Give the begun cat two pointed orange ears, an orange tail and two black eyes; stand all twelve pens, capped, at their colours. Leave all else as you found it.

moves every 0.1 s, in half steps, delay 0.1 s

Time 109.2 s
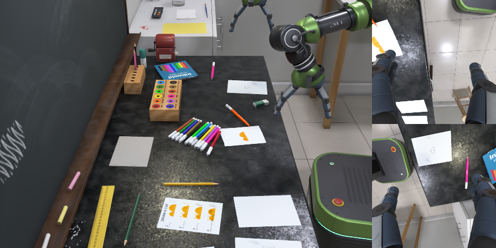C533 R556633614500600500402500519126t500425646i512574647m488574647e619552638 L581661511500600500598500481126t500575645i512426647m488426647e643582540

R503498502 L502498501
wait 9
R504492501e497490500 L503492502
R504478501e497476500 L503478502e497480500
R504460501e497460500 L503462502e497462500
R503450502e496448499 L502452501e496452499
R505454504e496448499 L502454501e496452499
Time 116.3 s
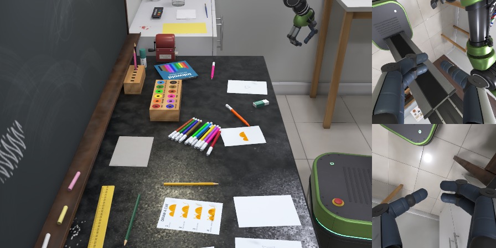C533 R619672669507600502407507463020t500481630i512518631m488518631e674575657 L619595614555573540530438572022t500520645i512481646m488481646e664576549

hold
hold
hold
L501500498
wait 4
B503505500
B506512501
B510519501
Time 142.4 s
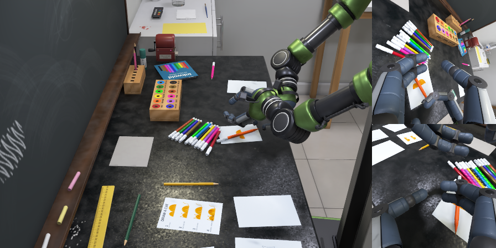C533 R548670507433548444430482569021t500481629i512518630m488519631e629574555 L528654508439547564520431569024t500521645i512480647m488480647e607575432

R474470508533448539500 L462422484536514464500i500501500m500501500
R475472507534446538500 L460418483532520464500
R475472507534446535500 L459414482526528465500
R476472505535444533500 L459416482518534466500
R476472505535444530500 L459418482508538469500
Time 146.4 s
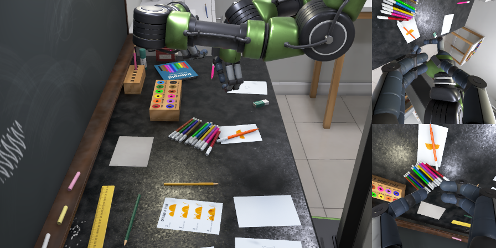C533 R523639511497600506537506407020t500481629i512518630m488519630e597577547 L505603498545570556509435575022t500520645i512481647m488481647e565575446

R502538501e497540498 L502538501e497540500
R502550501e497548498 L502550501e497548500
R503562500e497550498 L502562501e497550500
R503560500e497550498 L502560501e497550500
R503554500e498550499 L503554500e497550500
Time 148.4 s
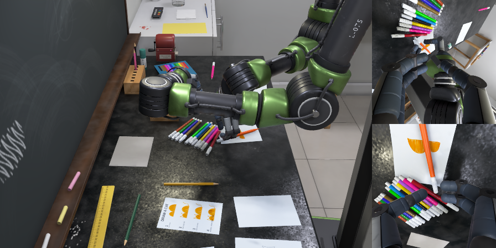C533 R523680511497600506537507407020t500481629i512518630m488519630e597618547 L505644498545570556509435575022t500520645i512481647m488481647e565615446

hold
hold
R504510501503496500500
R508520503504490501500
R512530504506488502500
R512534504504488501500
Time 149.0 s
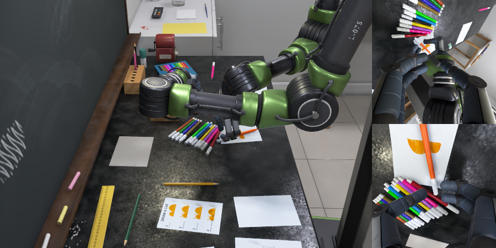C533 R524681512497600507539508408020t500481629i512518630m488519630e597618547 L505644499545570556509435575022t500520645i512481647m488481647e565616446

R508528503
R503518502502496501500
R502508501
hold
hold
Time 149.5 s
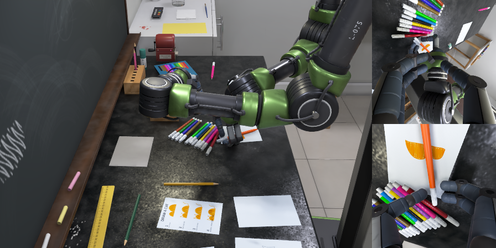C533 R525687512496599509544510411020t500481629i512518630m488518630e598618548 L505644499545570556509435575022t500520645i512481647m488481647e565616446

Rt500505500i500495500m500495500
hold
Rt500505500
Rt500501500i500499500m500499500
Rt500503498i500498499m500498499
Rt500503498i500498499m500498499
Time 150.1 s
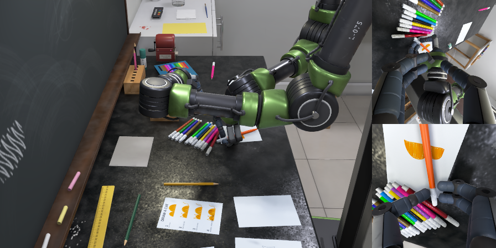C533 R525687512496599509544510411011t500486629i512514630m488514630e598618548 L505644499545570556509435575022t500520645i512481647m488481647e565616446

Rt500501500i500499500m500499500
Rt500502500i500499500m500499500
R502500501i500499500m500499500
R502504501t500499501i500500501m500500501
R502506501
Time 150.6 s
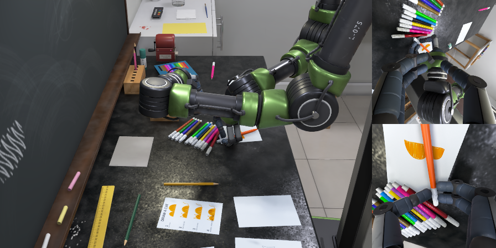C533 R525687512496599509544510411007t500488628i512512630m488512630e598618548 L505644499545570556509435575022t500520645i512481647m488481647e565616446

R503508500t500497502
Rt500498501
R502508501
Ri500502502
Rt500499501m500502502
Ri500503502
Ri500503503
Ri500497502m500497502
Ri500497501m500496501
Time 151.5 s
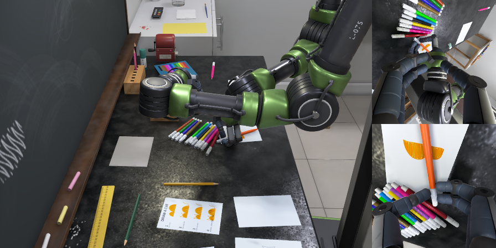C533 R525687512496599509544510411008t500486629i512511629m488511629e598618548 L505644499545570556509435575022t500520645i512481647m488481647e564616446

Ri500496501
Ri500496501m500496501
Ri500496501m500496501
Rt500501499i500500501m500500501
Rt500504498i500499499m500499499
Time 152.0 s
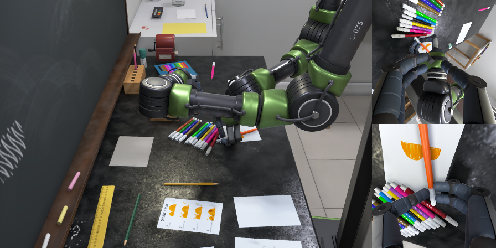C533 R525687512496599509544510411006t500485630i512508630m488508631e598618548 L505644498545570556509435575022t500520645i512481647m488481647e564616446

Rt500505498i500498499m500498499
Rt500505498
hold
hold
R502498504
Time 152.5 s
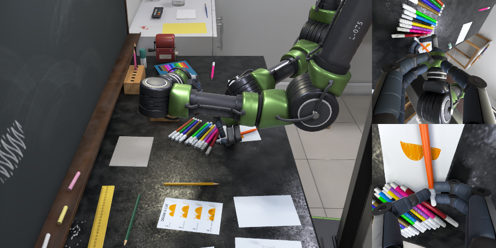C533 R525687512496599509543510411005t500486629i512508630m488508630e598618548 L505644498545570556509435575022t500520645i512481647m488481647e564616446

R502484504498500499500
R502466504493506500500
R502448504486512499500
R503450510474522498500
R501460513462532497500
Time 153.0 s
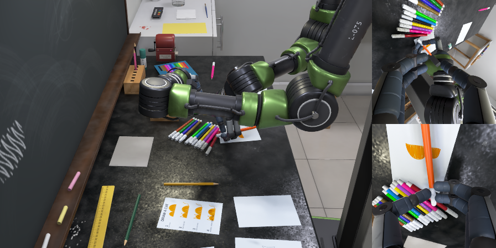C533 R525681512497600504539505408004t500487629i512508631m488508631e599619549 L505644499545570556509435575022t500520645i512481647m488481647e564616446

R501470516454540496500
R501472516449544495500
R501470516448546494500
R503470517449548492500
R503470517449548492500
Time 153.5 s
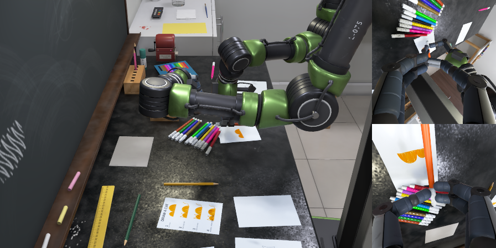C533 R525674515496595469509469405004t500487629i512508631m488508631e605619554 L505644499545570556509435575022t500520645i512481647m488481647e565616446

R503470517450548491500
R501470516451548489500
R502470514451548489500 L504500501
R502470514452546487500 L519500504499504502500
R503472512452544487500 L538500508499506502500
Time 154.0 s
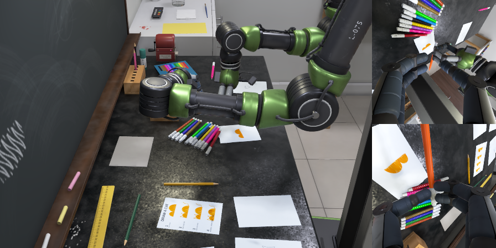C533 R525667517485577439473437427004t500487629i512508631m488508631e612618555 L505644499545570556509435575022t500520645i512481647m488481647e565616446

R502474511457538488500 L564500517498510503500
R505480511464532488500 L582502523496514505500
R502484507474524491500 L600504529496520505500
R502490504482516494500 L608506529498522503500
L599510531497520500500
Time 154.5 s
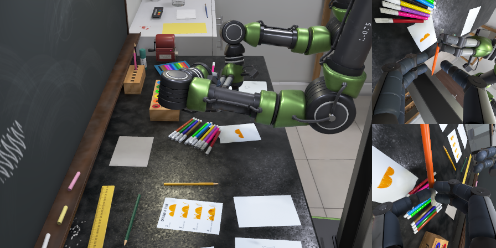C533 R525662519473560425452424457004t500487629i512508631m488508631e617618553 L521645503548573549519437575022t500520645i512481647m488481647e574618446

R502498501496504499500 L580514526497516500500
L556518521
L535520516500506500500
L517516510
hold
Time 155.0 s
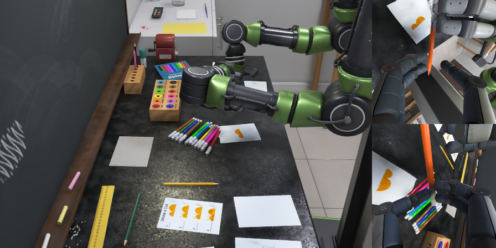C533 R525661519471557423450423461004t500487629i512508631m488508631e618618552 L535648508552574543526438574022t500520645i512481647m488481647e584619445

hold
hold
L508510503500498503500
L514520505504498505500
L520528507504498508500
L518528509504498508500
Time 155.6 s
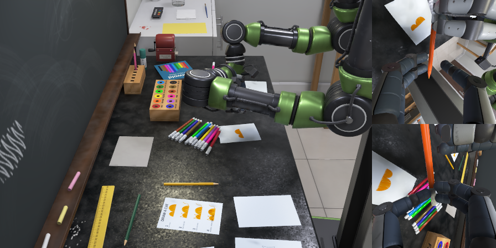C533 R525661519471557423450423461004t500487629i512508631m488508631e618618552 L537651509551574544526438574022t500520645i512481647m488481647e586619444

L515522506
L509514504
L504506501
hold
hold
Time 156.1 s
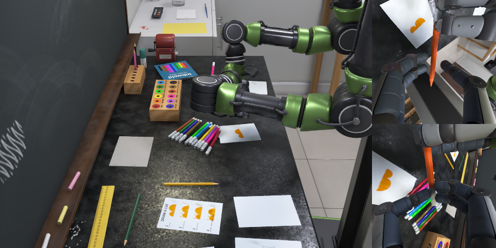C533 R525661519471557423450423461004t500487629i512508631m488508631e618618552 L539655510548575546528438573022t500520645i512481647m488481647e589619443

hold
Lt500496501i500505500m500506500
hold
Li500505500m500506500
Lt500495500i500505500m500504500
Lt500494498i500504499m500505498
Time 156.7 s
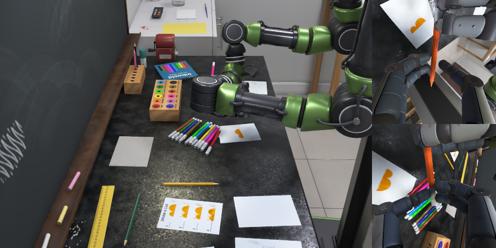C533 R525661519471557423450423461004t500487629i512508631m488508631e618618552 L539655510548575546528438573013t500517646i512486647m488487647e589619443

Lt500496500i500502500m500501500
Lt500494498i500505498m500505498
Lt500492497i500506498m500507498
Lt500494497
Lt500495498m500506498
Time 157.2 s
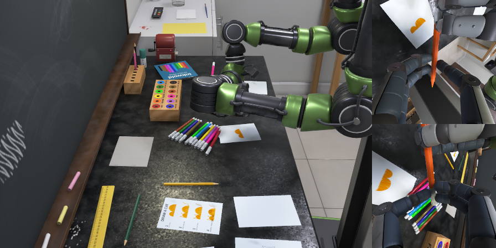C533 R525661519471557423450423461004t500487629i512508631m488508631e618618552 L539655510548575546528438573005t500512645i512489646m488490646e589619443

Lt500497499i500504499m500504499
Li500503499
Lt500491496i500507497m500508497
Lt500484492i500513495m500514494
Lt500479488i500517492m500518491
Lt500480489
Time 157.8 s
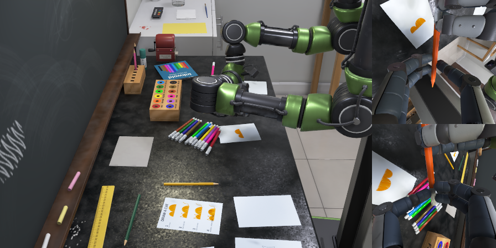C533 R525661519471557423450423461004t500487629i512508631m488508631e618618552 L539655510548575546528438573004t500511644i512490646m488490646e589619443

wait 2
Rt500502499i500499499m500499499 Lt500481490
Rt500501500i500499500m500500501
Rt500498500i500502500m500502500
Rt500497500i500503500m500503500
Rt500496500i500504500m500504500
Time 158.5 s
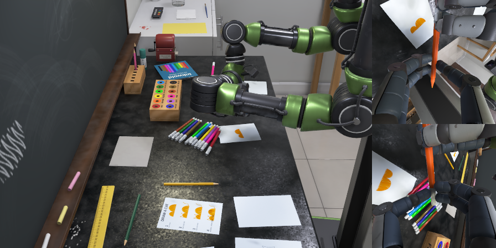C533 R525661519471558423450423461005t500487629i512509631m488509631e618618552 L539655510548575546528438573003t500510644i512490646m488491646e589619443

Rt500494500i500509500m500509500
hold
Rt500498500
Ri500502500
hold
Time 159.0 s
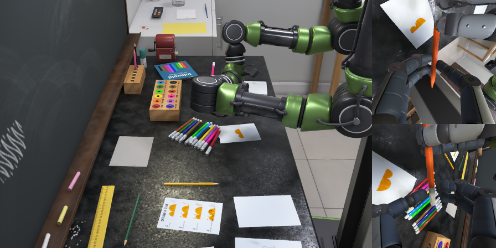C533 R525661519471557423450423461020t500480629i512517631m488517631e618618552 L539655510548575546528438573003t500510644i512490646m488491646e589619443

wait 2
R503498502
R505494506
R508490513 Lt500482491i500517492m500518491
R509484519
R514480525 L501500498502496501500
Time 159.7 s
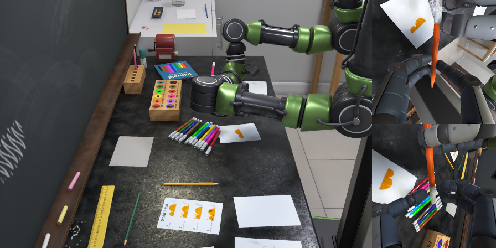C533 R525660521471558423450423461020t500481629i512518631m488518631e619617552 L539655510548575546528438573003t500511644i512490646m488491646e589619443

R519476531498504499500 L501500496505494504500
R531482525495512494500 L500502490507488508500
R544496508487524488500 L499502482512482511500
R555514489480536480500 L497506473517472517500
R561524478475544477500 L494508468521464523500
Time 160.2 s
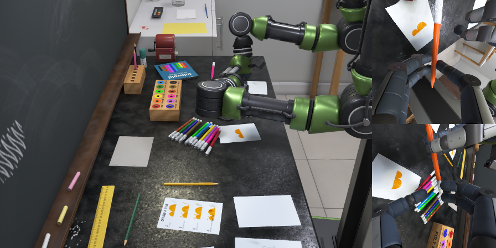C533 R531658525467555424443424470020t500481629i512518631m488518631e624616550 L538656508540574553525435572003t500511644i512490646m488491646e593618442

R556530474473548473500 L488510466524460528500
R546534472471550469500 L478514469525456533500
R533538472469550468500 L468518479526456539500
R522540474470550466500 L457522491524458545500
R519538477472548464500 L458524496519460549500
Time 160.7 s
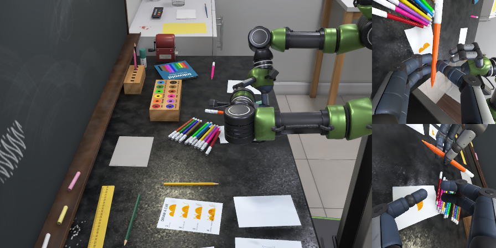C533 R541665520450549428423437511020t500481629i512518631m488518631e638612547 L533659503503567574520427565003t500511644i512490646m488491646e610616441

R521534481471546462500 L471524496512462551500
R532528484471546462500 L495518494508462553500
R541520485474546461500 L522514494503466557500
R548516485474546461500 L535510503496474559500
R548514485474544458500 L532510524491486563500
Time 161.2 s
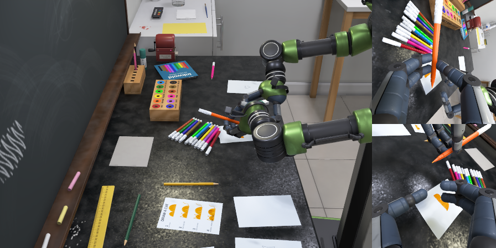C533 R547671516440551438420467550020t500481629i512518631m488518631e645609546 L529663502457552574530431566003t500511644i512490646m488491646e624611439

R537514487472544457500 L520512544489496562500
R519518487472542457500 L507516558489506559500
R502522487471538459500 L502524558489508549500
R488526489473534463500 L499536549490508537500
R486532492478528469500 L499540532493504522500
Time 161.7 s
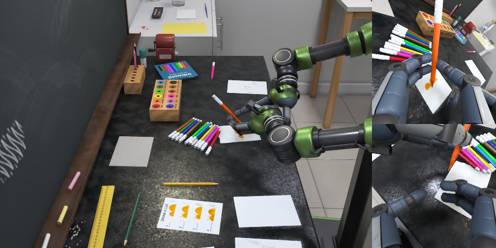C533 R553675513439558446437505577020t500481629i512518631m488518631e652605546 L532666512437534570555455571003t500511644i512490646m488491646e623610425

R488542496485518479500 L498536516
R494544498491510488500 L501522506499502504500
R497532498
R500518500 L500504500t500483492i500518491
hold
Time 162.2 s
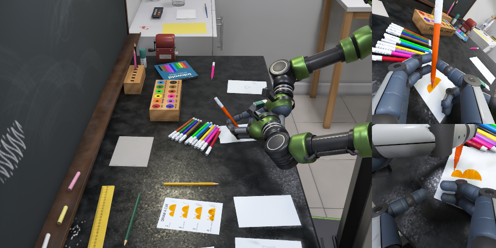C533 R550683512441561447447520583020t500481629i512518631m488518630e647608548 L532672515436530571559461570003t500511644i512490646m488491646e617612425

hold
L500500500
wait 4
Rm500502502 L498500499
Rm500503502 L497500500
hold
hold
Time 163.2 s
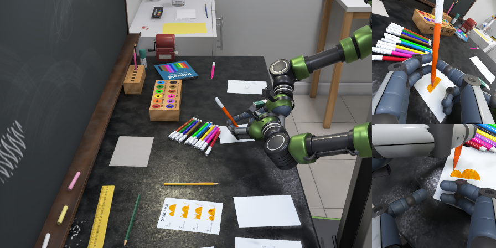C533 R550683512440561448447519583019t500481629i512518631m488517630e647608548 L532672515436530571559461570003t500511644i512490646m488491646e616612426

L500500500
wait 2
Rm500504503 L501504498
L500508497
L501512496m500519491
L499514494
Rm500504503 L500514497
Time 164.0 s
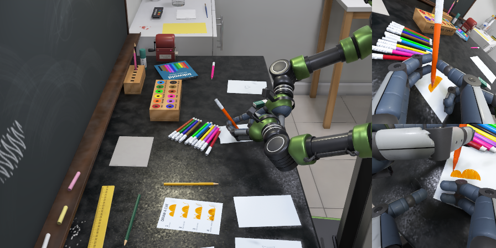C533 R550683512440561448447519583020t500481629i512518631m488517630e647608548 L532673515436530571559461570003t500511644i512490646m488491646e616613426

L500514497501500498500
Rm500505503 L500512500
L500508500
hold
hold
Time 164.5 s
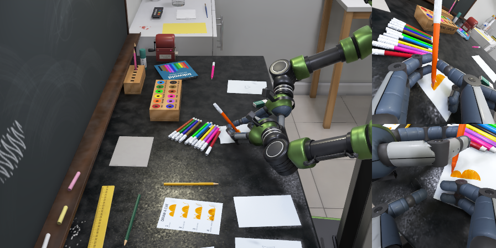C533 R550683512440561448447519583020t500481629i512518631m488517630e647608548 L532676514436530571559460570003t500511644i512490646m488492646e615613427

hold
L498502499
Rm500506503 L494500498
L492500497
L491500498
L491500498
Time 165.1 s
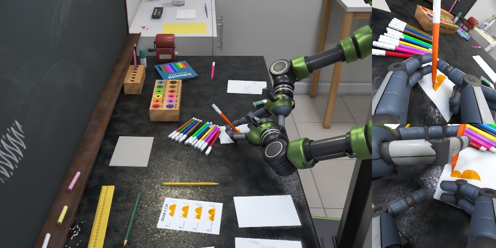C533 R550683512441561448447519583020t500481629i512518631m488517630e647608548 L531676514436530571559460570003t500511644i512490646m488492646e615613428

L491500498
Rm500506503 L491500498
L490502500
L490502500
L490500500
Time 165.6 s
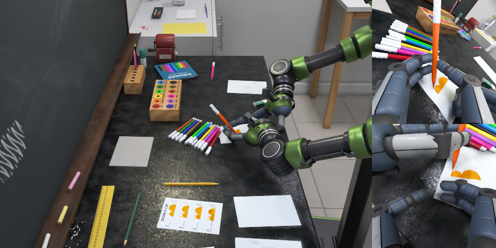C533 R550683512441561448447519583020t500481629i512518631m488517630e647608548 L529676513436530571559460570003t500511644i512490646m488492646e615614429

L491500498
L491500498
Rm500507503 L493500500
L496498499
L500492500
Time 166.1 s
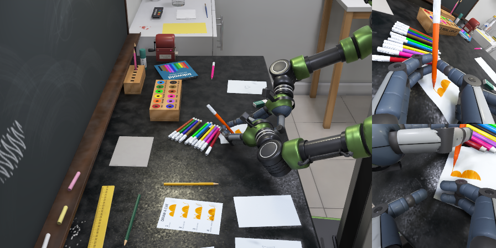C533 R550683512441561448447519583020t500481629i512518631m488518630e647608548 L527676513436530571559460570003t500511644i512490646m488492646e614614431

L502486501
L510488510
L515494516
L515504516
L508510509
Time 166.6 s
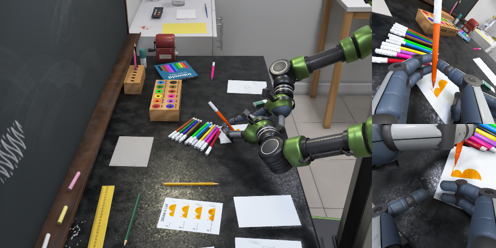C533 R550683512441561448447519583020t500481629i512518631m488518630e647608548 L529674514436531571559460570003t500511644i512491645m488492646e615614429

L502512504
L497508500
Rm500507504 L497506498
L494502495
L494502495
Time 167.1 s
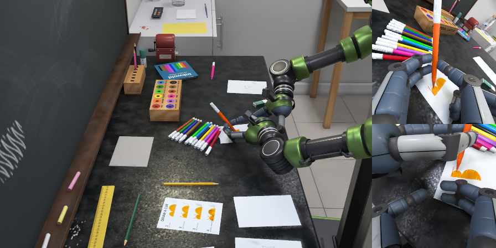C533 R550683512441561448447519583020t500481629i512518631m488518630e647608548 L529676515436530571559460570003t500512644i512491645m488492646e614614428

L492500494
L494500495
L493500492
L492500494
L492500494
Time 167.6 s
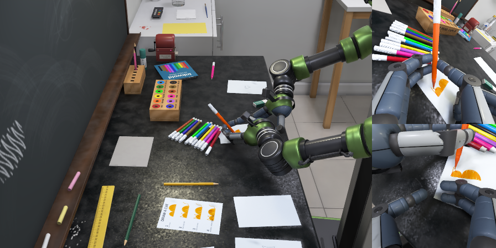C533 R551683512441561448447519583020t500481629i512518631m488518630e647608548 L528676514436530571559460570003t500512644i512491645m488492646e614614430

hold
L498498499
L500492500
L502488501
L507488510
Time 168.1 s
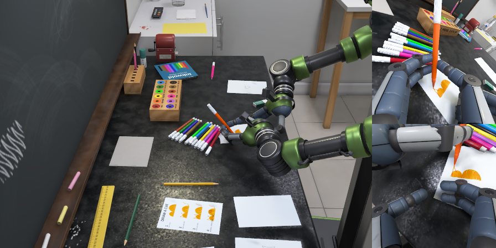C533 R551683512441561448447519583020t500481629i512518631m488518630e647608548 L527675513436530571559460570003t500512644i512491645m488492646e614614431

L516496519
L515504516
L508510509
L502510501
L499508502
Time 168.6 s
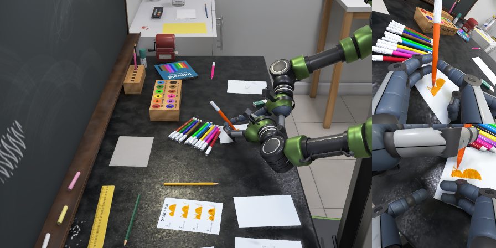C533 R551683512441561448447519583020t500481629i512518631m488518631e647608548 L529675515436530571559460570003t500512644i512491645m488492646e614614428

L496506502
L494504505
L492502504
L490500503
Rm500508504 L490500503
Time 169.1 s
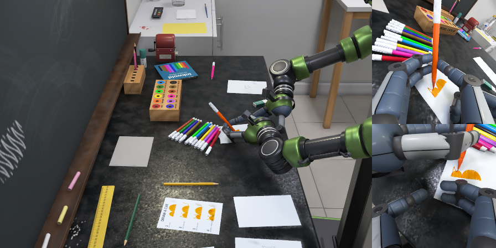C533 R551683512441561448447519583020t500481629i512518631m488518631e647608548 L529676516436530571559460570003t500512644i512491645m488492646e613614429

L490500503
L490500503
L490500503
hold
L496498502
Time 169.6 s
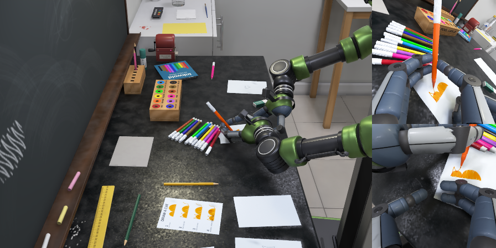C533 R551683512441561448447519583020t500481629i512518631m488518631e647608548 L527676516436530571559460570003t500512644i512491645m488492646e612615430

L499492502
L503488502
L518488506
L531494508
L530504507
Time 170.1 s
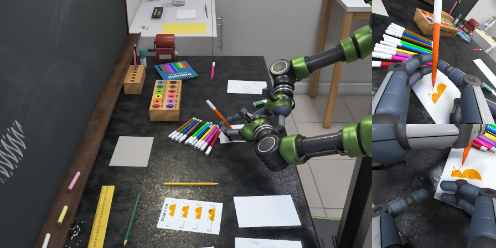C533 R551683512441561448447519583020t500481629i512518631m488518631e647608548 L527674517436530571559460570003t500512644i512491645m488492646e612614429

L516510505
L503512502
L499510502
L496506499
L494502498
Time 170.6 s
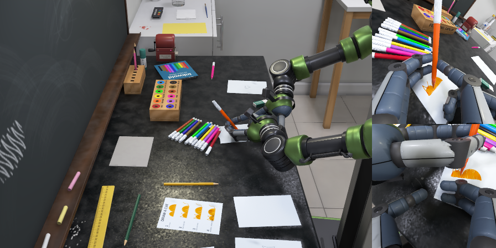C533 R551683512441561448447519583020t500481629i512518631m488518631e647608548 L531676518436530571559460570003t500512644i512491645m488492646e612614426

L491500498
L491500498
L491500498
L491500498
L491500498
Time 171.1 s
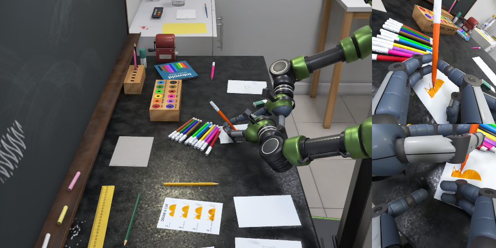C533 R551683512441561448447519583020t500481629i512518631m488518631e647608548 L529676517436530571559460570003t500512644i512491645m488492646e612614428

L491502498
L491502498
L491502498
L491500498
Rm500508505 L491500498
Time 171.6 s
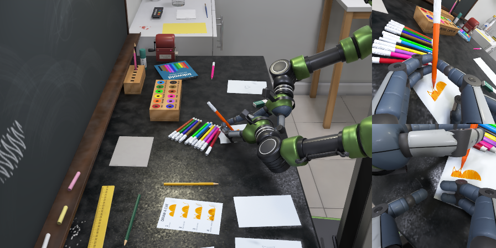C533 R551683512441561448447519583020t500481629i512518631m488518631e647608548 L527676517436530571559460570003t500512644i512491645m488492646e612614429

hold
L496498499
L497492500
Rm500508504 L499486502
L499488502
